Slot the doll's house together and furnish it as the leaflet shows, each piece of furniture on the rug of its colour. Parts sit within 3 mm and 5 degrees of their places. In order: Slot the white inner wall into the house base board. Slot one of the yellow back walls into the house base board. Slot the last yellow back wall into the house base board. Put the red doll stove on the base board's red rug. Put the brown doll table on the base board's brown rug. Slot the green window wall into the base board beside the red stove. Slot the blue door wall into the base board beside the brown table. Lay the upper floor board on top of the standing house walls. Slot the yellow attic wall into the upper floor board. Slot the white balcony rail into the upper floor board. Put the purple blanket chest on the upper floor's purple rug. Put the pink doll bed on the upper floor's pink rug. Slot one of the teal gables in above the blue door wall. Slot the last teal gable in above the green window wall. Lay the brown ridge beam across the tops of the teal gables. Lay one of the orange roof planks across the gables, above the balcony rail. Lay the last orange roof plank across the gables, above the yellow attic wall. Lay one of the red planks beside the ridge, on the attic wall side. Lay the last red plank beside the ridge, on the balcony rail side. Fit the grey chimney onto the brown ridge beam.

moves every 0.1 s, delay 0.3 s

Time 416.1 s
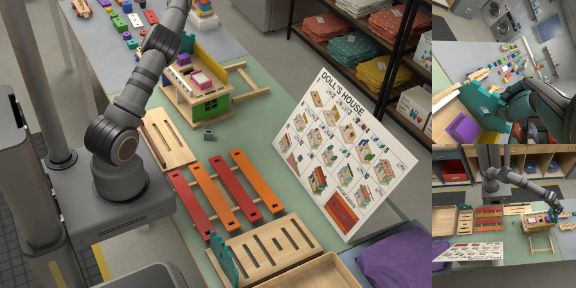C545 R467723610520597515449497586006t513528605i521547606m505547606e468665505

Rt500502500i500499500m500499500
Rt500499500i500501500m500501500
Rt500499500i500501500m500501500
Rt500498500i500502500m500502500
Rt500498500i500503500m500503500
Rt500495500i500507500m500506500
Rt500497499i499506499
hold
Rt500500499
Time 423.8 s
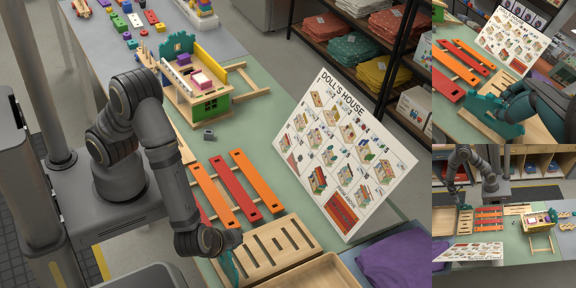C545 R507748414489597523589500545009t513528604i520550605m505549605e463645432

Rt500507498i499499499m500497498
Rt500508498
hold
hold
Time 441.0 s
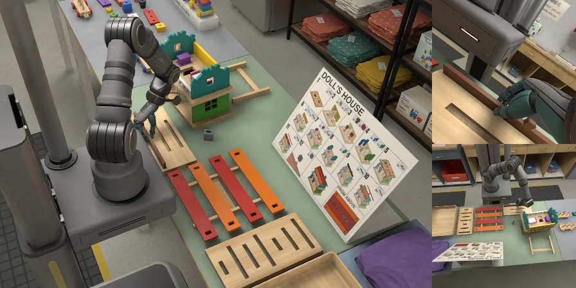C545 R447765530512597479411501455005t513531605i520548606m506549606e446659508

R503428502500504499500e493469465
R504420504500508499500e495471463
R506417507499513498500e498475464
R509419512498521497500e500481469
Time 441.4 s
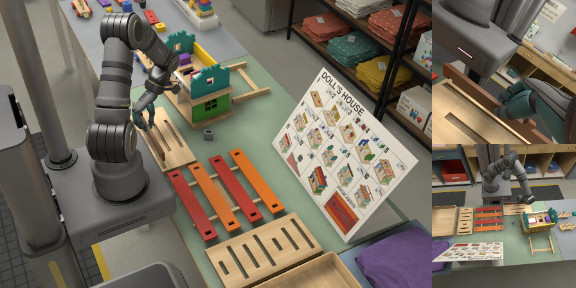C545 R448750530512597479410502457005t513531605i520548606m506549606e444650499

R513423516498528496500
R516436520498534495500
R518451523498537495500
R518467525498539495500
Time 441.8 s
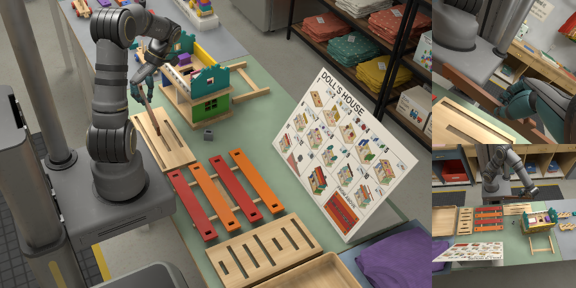C545 R449724533511597476404504472005t513531605i520548606m506549606e444643488

R518479525498540494500
R518488525498540494500
R519494525497540494500
R519497525497540495500
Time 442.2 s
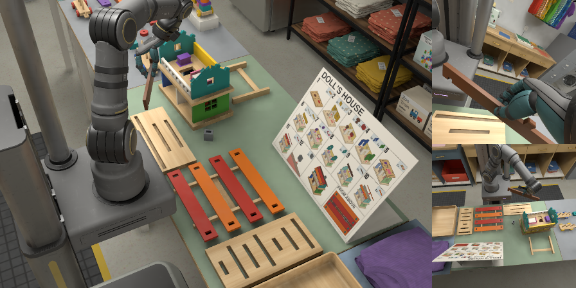C545 R454709539507596471401509506005t513531605i520548606m506549606e445642486

R519497525497540495500
R519497525497540496500
R519497525497540496500e497502505
R519498525496540496500
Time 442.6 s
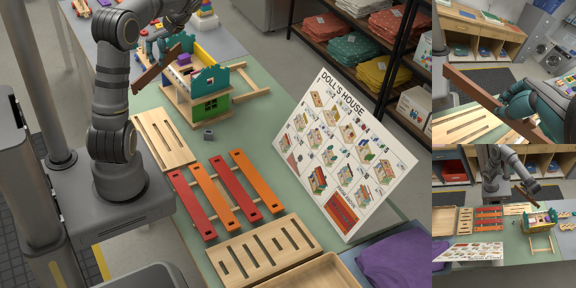C545 R459707548500594467414517548005t513531605i520548606m506549606e446642487

R519498524495540497500
R519497524495540498500
R519497524495540498500
R519498524495540499500
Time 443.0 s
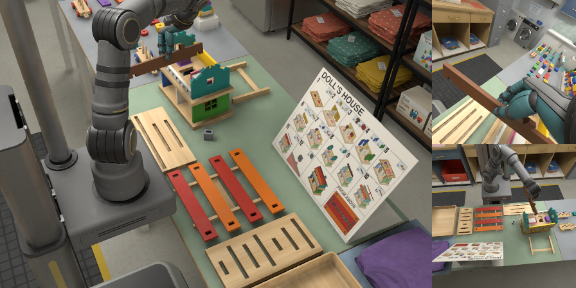C545 R464706556489593465444523580005t513531605i520548606m506549606e446643488

R519498524494540499500
R519498524494539500500
R519498524494540501500
R519498523494540501500
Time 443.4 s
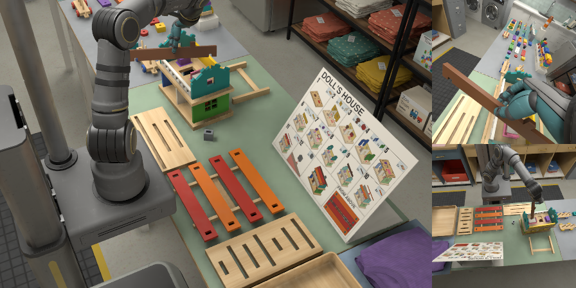C545 R471705565474591468490531595005t513531605i520548606m506549606e445645492

R519498523494540502500
R518499523494540502500e496516521
R518501523494539502500
R517503521495538501500
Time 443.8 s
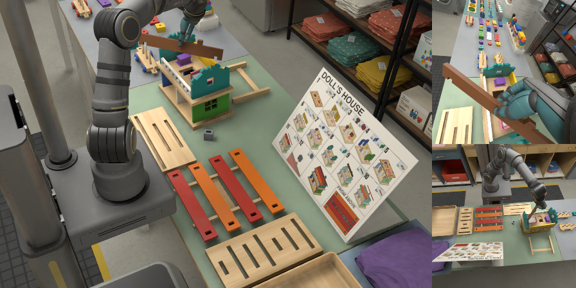C545 R476705573460589476531538587005t513531605i520548606m506549606e445648497

R515506519495535501500
R512509515496528501500
R509511511497521501500
R506509506t501508497m499495497
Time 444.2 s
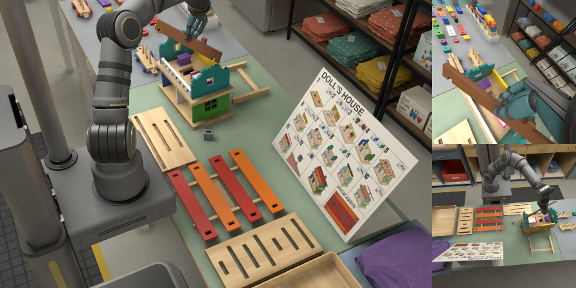C545 R481705581451586489563544564005t513531605i520548606m506549606e444654504

hold
R502501500500502500500
hold
hold
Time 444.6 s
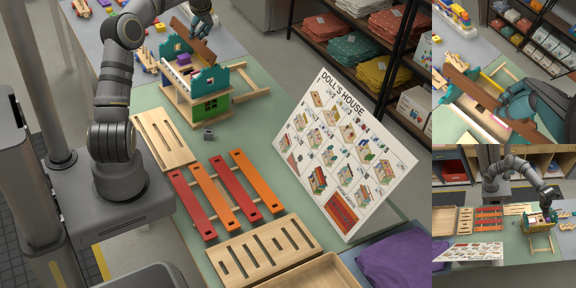C545 R484708585449586497575547546005t513531605i520548606m506548606e445658507

hold
R500505499501500501500
R500509499503499502500m500496499
R500509499
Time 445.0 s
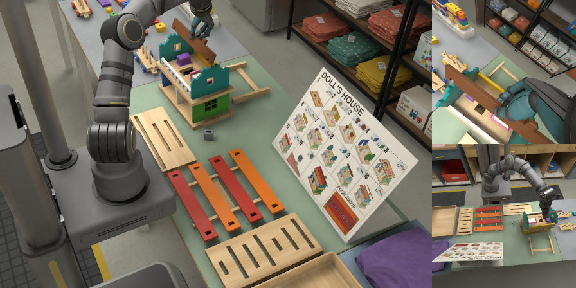C545 R484709585449586498576547545005t513531605i520548606m505548605e445658507

R501505499
hold
hold
hold
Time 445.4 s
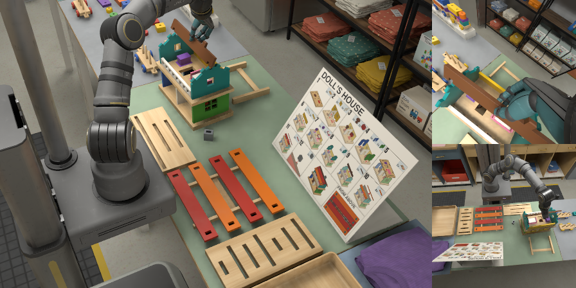C545 R484711585447585499575547547005t513531605i520548606m506548606e445657507

R500499500499500499500
R500500500498501498500
R500501500
R501502500499500498500
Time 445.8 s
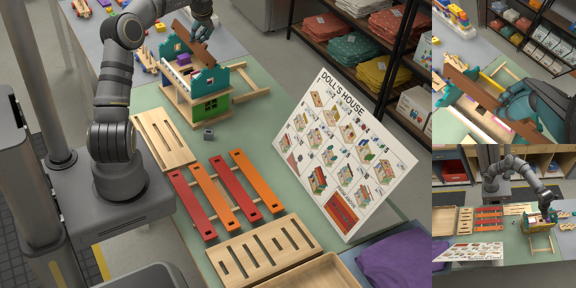C545 R484711585447585500575547547005t513531605i520548606m506548606e445657507

R501503499
R501503499
hold
hold
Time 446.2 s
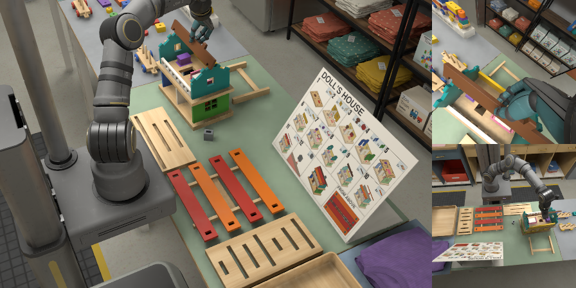C545 R484712586449586499576546546005t513531605i520548606m506548606e444658507

hold
hold
R501501499
R501503499
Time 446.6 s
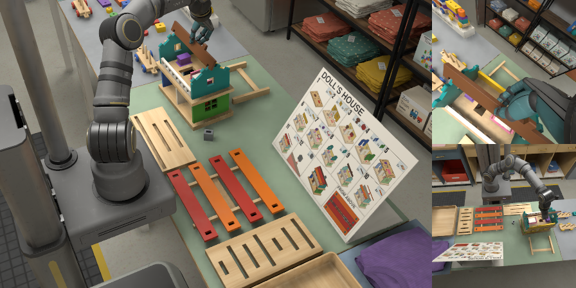C545 R484713586450586498576545546005t513531605i520548606m506548606e444658507

R501505499499500500500
R501506500
R502505500
hold
hold
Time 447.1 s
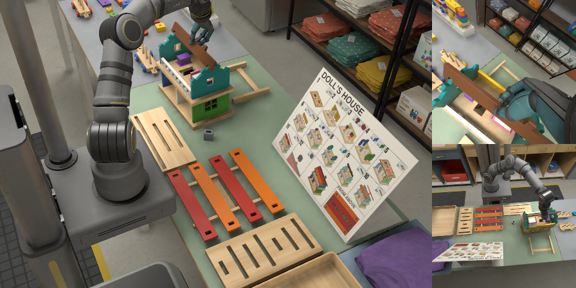C545 R484714586450586498576546546005t513531605i520548606m506548606e444658507

hold
R501499499501500500500
R502499500
hold
R503499500501500499500
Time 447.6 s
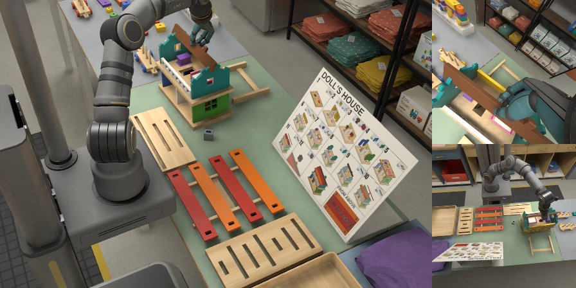C545 R484715586450586497576546546005t513531605i520548606m506548606e444659508

R502499500502500498500
R501499499503500496500
R500499499503500495500
R500499498504500494500
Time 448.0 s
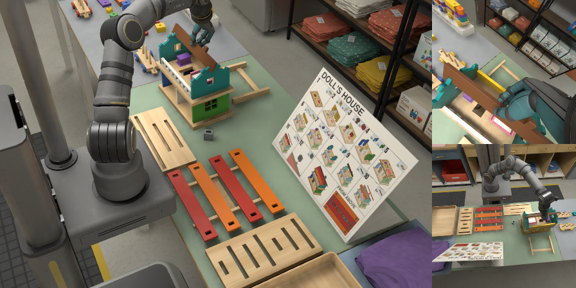C545 R485715586450587498576545546005t513531605i520548606m506548606e444658508

R500499498504500493500
R499499498505500492500
R499499498505500491500
R498499498506500491500
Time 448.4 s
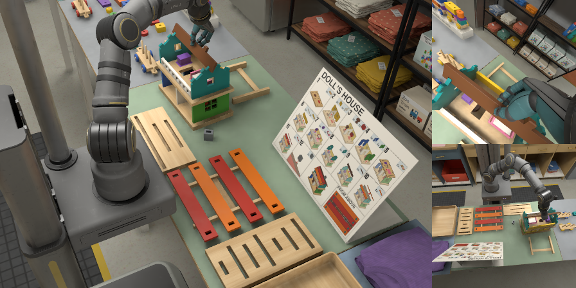C545 R485715586454589501578540548005t513530605i520548606m506548606e442657506

R499499498506500491500e483493491
R498499498506500491500
R499499498505500490500
R499499498505500490500
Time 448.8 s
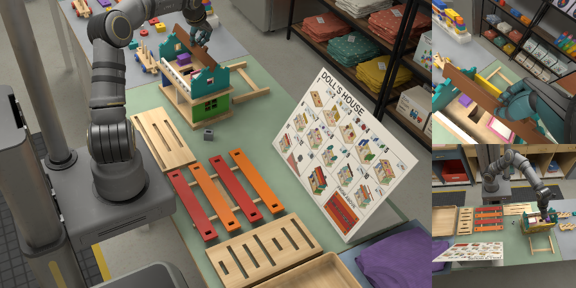C545 R484715586463593506582530550005t513530605i520548606m506548606e438653503

R499500498505500491500
R498500498506500491500
R498501498506500491500
R498501498506500491500
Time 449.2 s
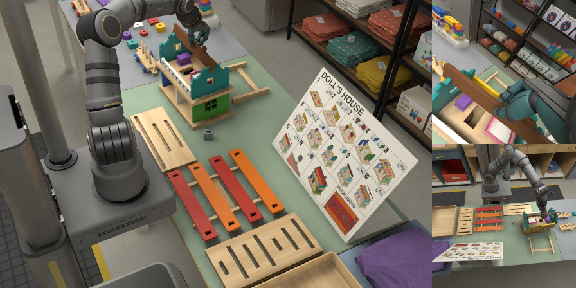C545 R484715585474596513584516551005t513530605i520548606m506548606e431651500

R499501498505500492500
R499501498504500493500
R499501498503500495500
R499502498
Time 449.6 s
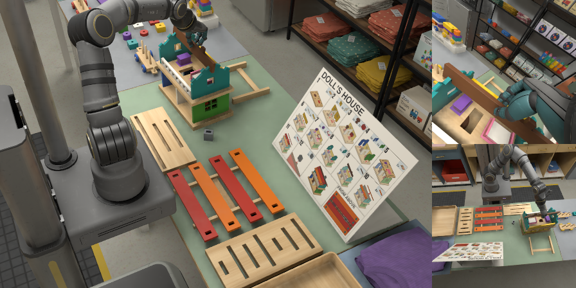C545 R483715585482597518585506552005t513530605i520548606m506548606e428650497

hold
hold
hold
hold
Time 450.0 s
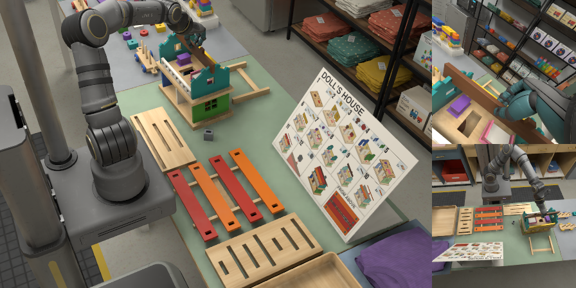C545 R483716585489597522585498552005t513530605i520548606m506548606e425649496

R500501499
R500502499
R500503499t500508498
R500503499
hold
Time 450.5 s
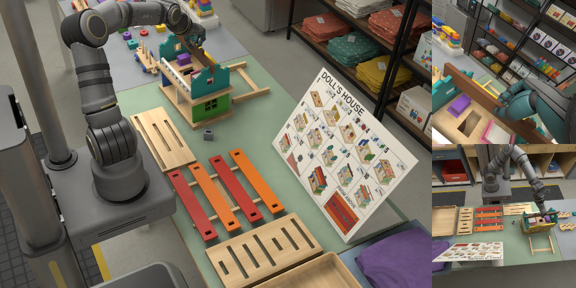C545 R483716585489597522585498552005t513530605i520548606m506548606e425649496

R501501499
hold
hold
R501501499t500504499i500498499m500498499
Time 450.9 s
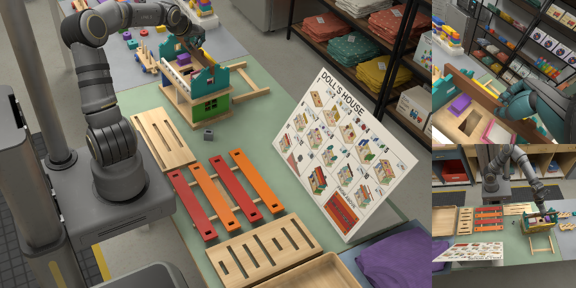C545 R483717585489597522585498552005t513530605i520548606m506548606e425649496

Rt500501500i500501500m500499500
Rt500499500m500501500
Rt500498500i500502500m500502500
Rt500498500i500502500m500503500
Rt500497500i500503500m500503500
Rt500494500i500505500m500505500
Rt500496499m500504499
hold
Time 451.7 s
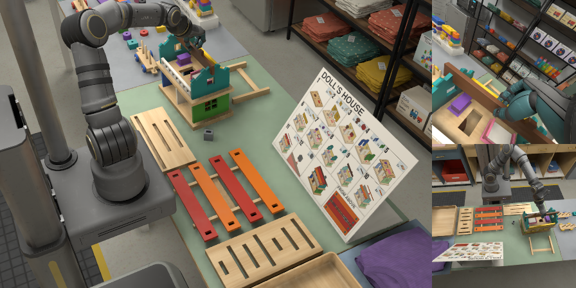C545 R483718585489597522585498552010t513528605i520551606m506551606e425649496

hold
hold
Ri500500499
hold
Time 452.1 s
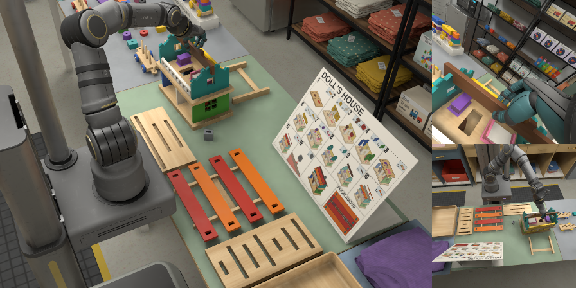C545 R483718585489597522585498552018t513524604i520555605m506555605e425649496

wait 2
R501487499
R501473499
R502455497
R505447491499500499500t500497500i500503500m500503500
R515463472498501499500t500491500i500509500m500509500
R526489451497502498500t500486500i500514500m500514500
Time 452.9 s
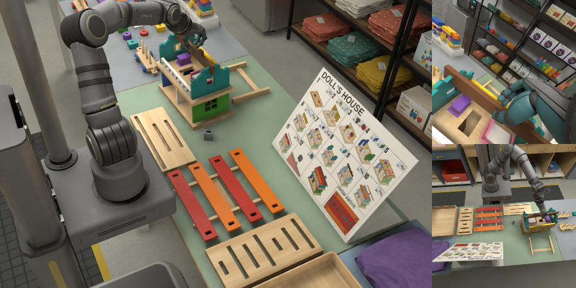C545 R483713585489597522585498552018t513524604i520555605m506555605e425648494

R533514436496502498500t500486500i500514500m500514500
R535529430495502498500i500509500e512483467
R536535429494502498500e514486470
R536537429494502498500e516488473
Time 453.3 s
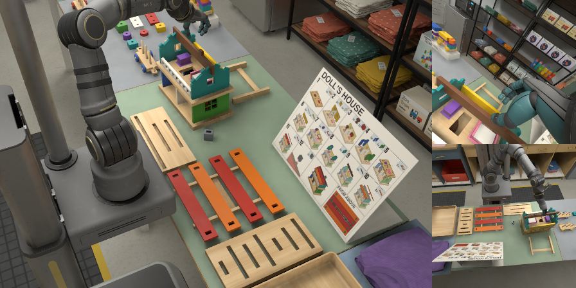C545 R486702578491597521586497551033t513517604i520563605m506563605e427644488

R536537429495502498500e520490474
R535537429495502498500
R535537429495502499500
R534536431495502499500
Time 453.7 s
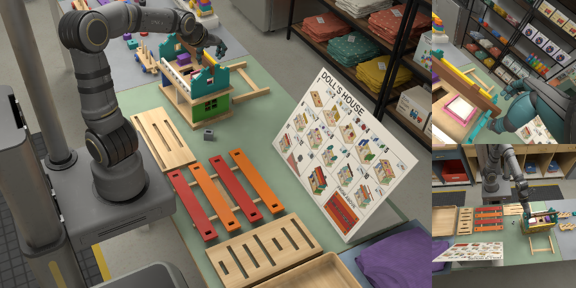C545 R498712555493599516587498550051t512507604i520572605m506572605e431638477

R530530440495502499500
R524524452496501498500
R520519461497501498500
R518518464497501498500
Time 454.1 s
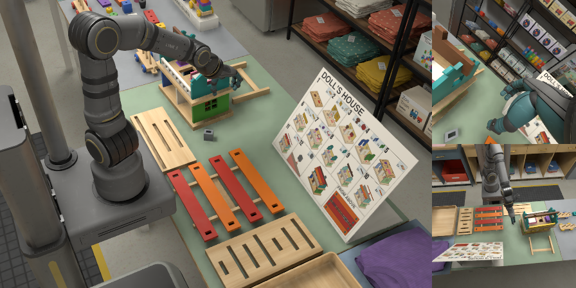C545 R511725530495599510588499548052t512507604i520572605m506572605e442636468

R518517465
R519517465497502499500
R519517465
R518518465497501499500
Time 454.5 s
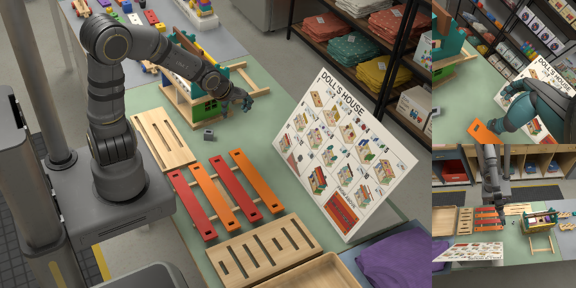C545 R517732516497600507588499547052t512507604i520572605m506572605e446636466

R519520463498501499500e518503505
R521523460498501499500e521505510
R523526457498501498500
R523536460
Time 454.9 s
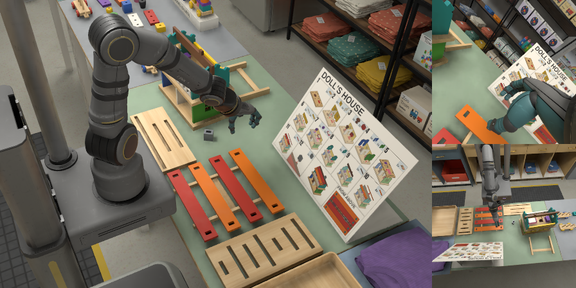C545 R522738506498600503589500545052t512507604i520572605m506572605e451636466

R518547468498501498500
R513551479498501498500
R508546488
R504532494
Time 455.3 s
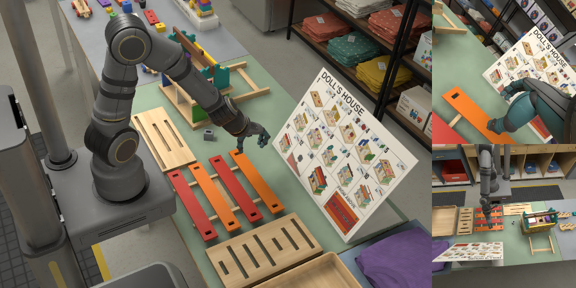C545 R528746494498600502589501545052t512507604i520572605m506572605e457638470

R502518497
hold
hold
hold
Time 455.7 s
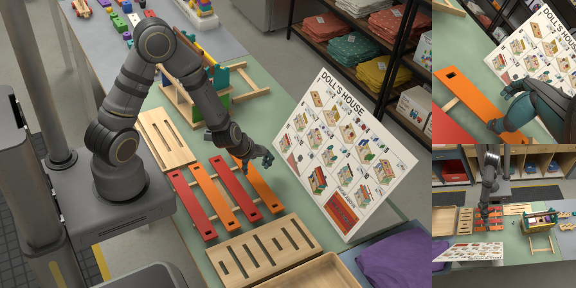C545 R531761489500600500590500544052t512507604i520572605m506572605e469648484

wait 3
R500500501
R499500501
hold
hold
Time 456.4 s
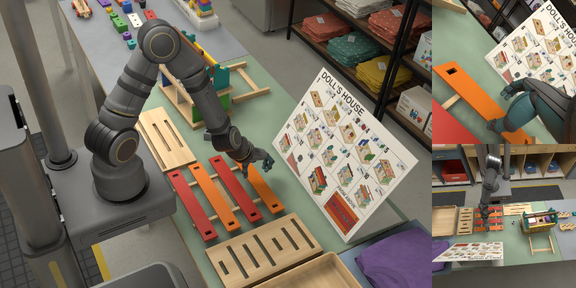C545 R531762489500600500590500544052t512507604i520572605m506572605e469649485

hold
R501507500
R501514500
R501519500500499500500
R500519500
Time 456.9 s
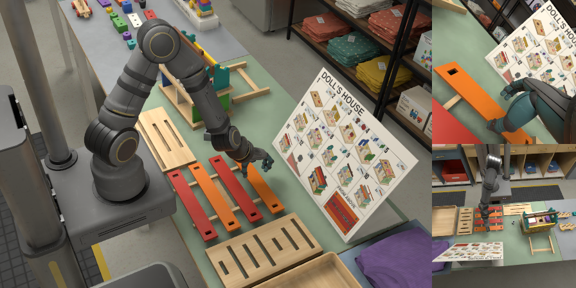C545 R531763489500600500590500544052t512507604i520572605m506572605e469649485

R500514499
hold
R501503500
Rt500504500i500497500m500497500
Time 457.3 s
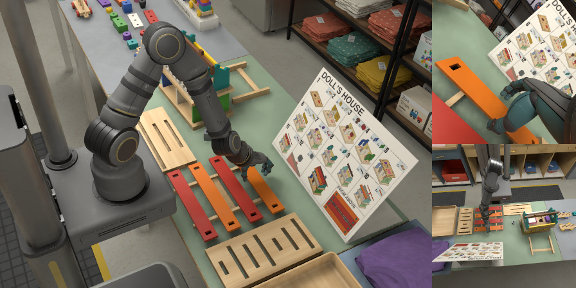C545 R531768489500600500590500544052t512507604i520572605m506572605e473654490

Rt500506500i500494500m500495500
hold
Rt500505500i500495500m500495500
Rt500504500i500495500m500495500
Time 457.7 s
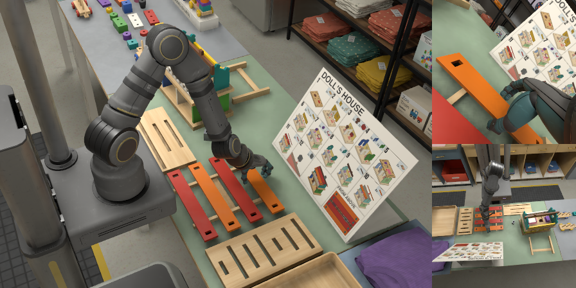C545 R531770489500600500590500545049t513509604i520570605m506571605e473655490

Rt500504500i500495500m500495500
Rt500499500i500501500m500495500
Rt500503500i500499500m500499500
Rt501508499i499498500m499498499
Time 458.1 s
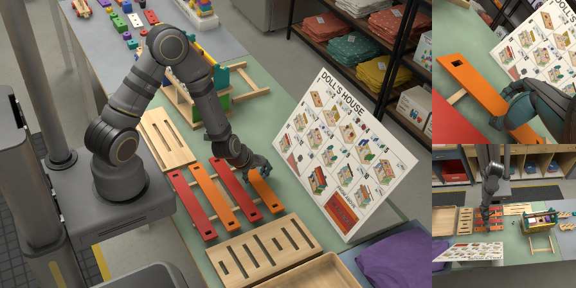C545 R531770489500600500590500545039t513513605i520565605m506565605e473655490

Rt501513498i499495500m499497499
hold
Rt501512498i500493499m500494499
hold
hold
